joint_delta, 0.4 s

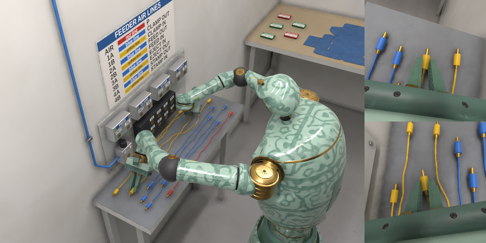R joints 107 14 -118 64 -143 114 -88, 644 -246 33, 13 -63 -76, -98 -20 1, 13. L joints 108 25 -117 69 -144 119 -84, 613 328 35, -4 63 -77, 100 5 0, 13. Torso joints 228. Base. Camera -121 1106 1311, 40 -64 -66, -86 -51 -3

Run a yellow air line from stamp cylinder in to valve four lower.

R603596509724498490494487 L589524501596511471416487 B500500500
